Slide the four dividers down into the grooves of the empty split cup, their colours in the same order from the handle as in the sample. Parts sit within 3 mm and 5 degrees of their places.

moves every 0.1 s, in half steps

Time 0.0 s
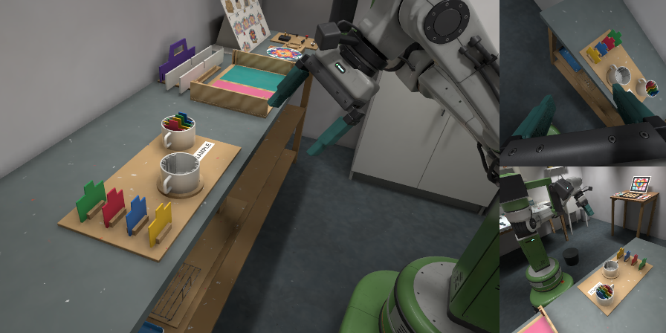C536 R522571373447585502443462573094e617574364

hold
B500500506
B500500521
B500500538
B500500549
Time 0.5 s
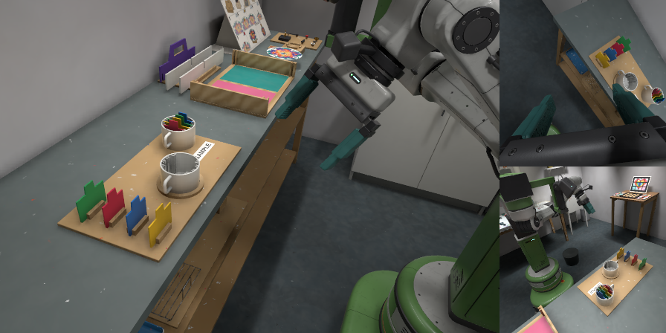C536 R526571361447585497437462568094e620574361

B500500552
B500500546
B500500532
hold
hold
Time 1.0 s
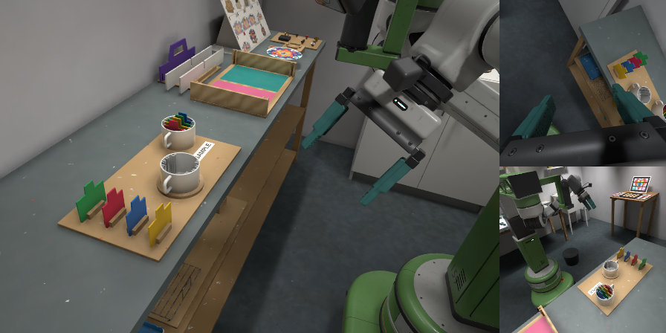C536 R533571345447585491429462560094e628574355

hold
hold
hold
Re486516497
Re472530495
R498500502500500500460e469534494
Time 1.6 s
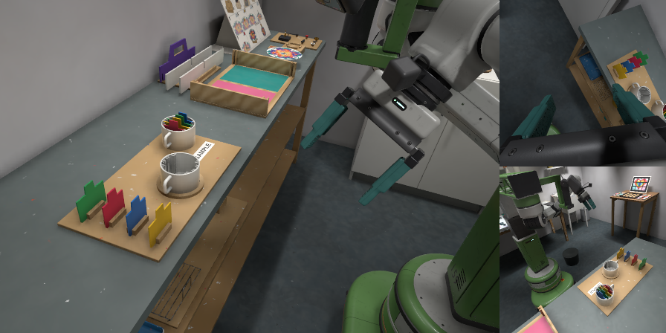C536 R533571345447585491429462560094e625577355

R487502504500500500460e479512494
R472504507500500500460e481494490
R447508511498498498500e469486482
R424514516498496498460e441484477
R409518520497494495460e425478474
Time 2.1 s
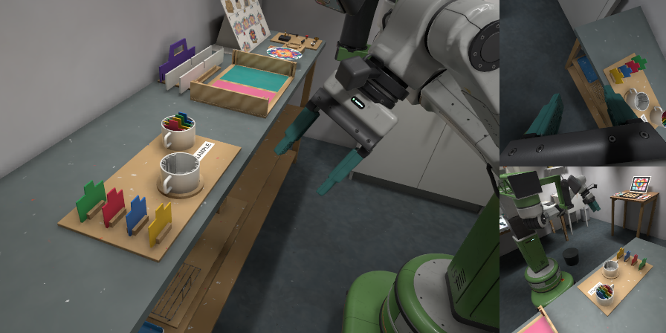C536 R520574348449585490428464559063e616576351

R402522523493492495465e417472475
R400524524491490492500e411466475
R402524527491490492500
R401526529492488490500
R403528531492488490500
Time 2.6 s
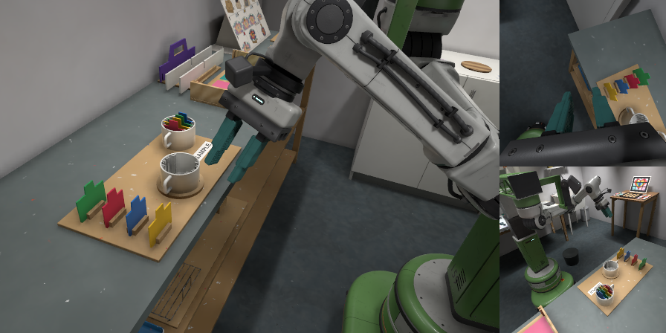C536 R493581354458588479420475554032e591568345

R405530531494488491500
R408532534494488491500
R410536538492490490500
R411538541492490490500e396482524
R415540543494488491500e397496532
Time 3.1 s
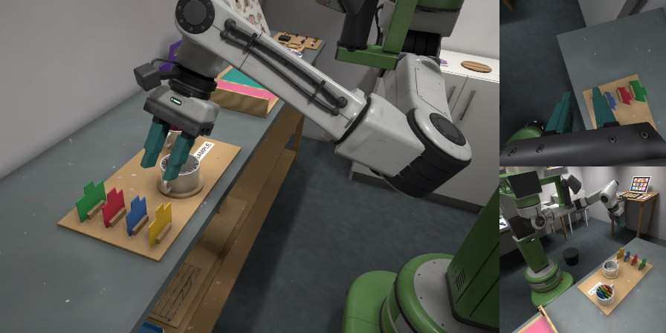C536 R469590364469590469413486546032e562563349

R418542546494488491500e390528545
R422550551494488489500e393540553
R427552556494488489500e400520557
R432554559494490491500
R438558560495492493500e422506557
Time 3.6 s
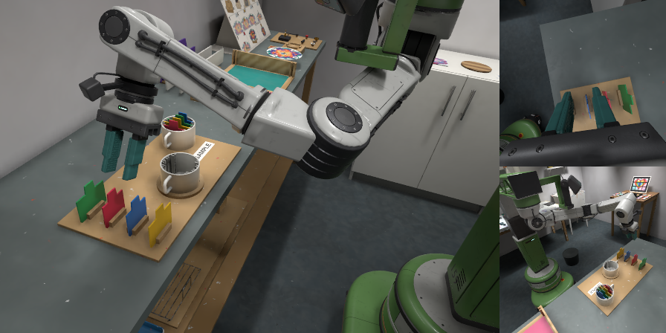C536 R449604378482591462407497537032e534568362

R446558559497494495500e435506553
R457554557499496496500
R471542546498498498500
R482526529
R492510513
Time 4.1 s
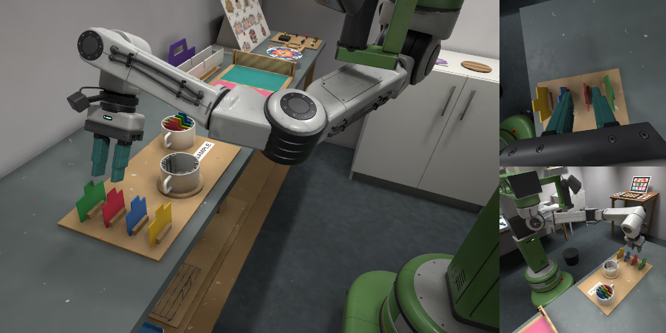C536 R440615389486591460406500535032e522571374

R497504506
hold
hold
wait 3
R502498498
hold
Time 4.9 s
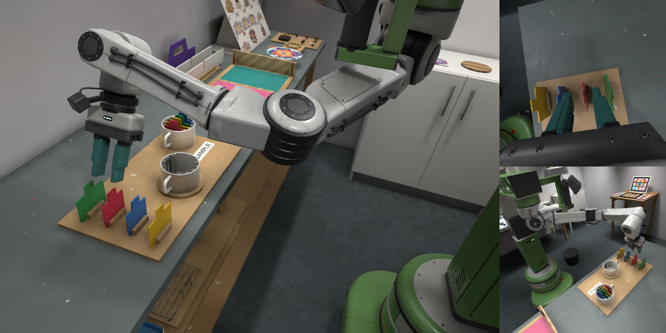C536 R440616390485591460406500535032e521571374

hold
hold
R500516500
R500532502500500500484
R500544502
R502544502
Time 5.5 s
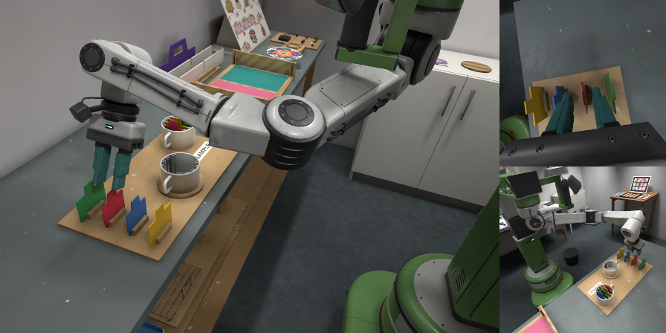C536 R440621390485591460406500535032e522575374

R502536500
R500526500
R500512500
hold
hold
R500500500500500500484
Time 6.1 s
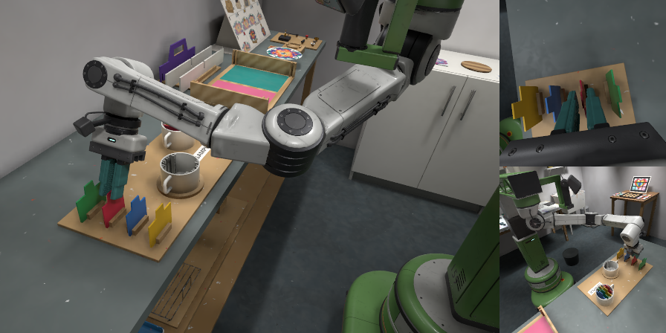C536 R440627390485591460406500535016e522578375

hold
hold
hold
hold
hold
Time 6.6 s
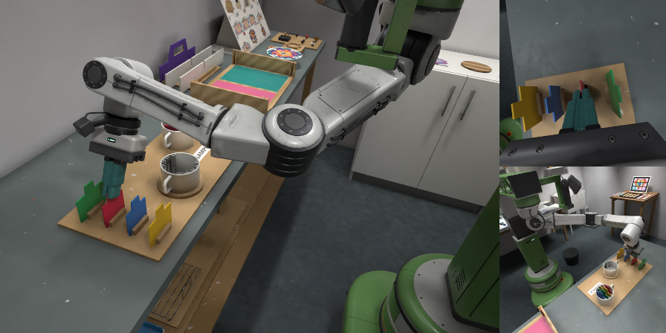C536 R440627390485591460406500535002e522578375

hold
hold
R500484500
R500468500
R502450500500504500500
R502440502500510500500
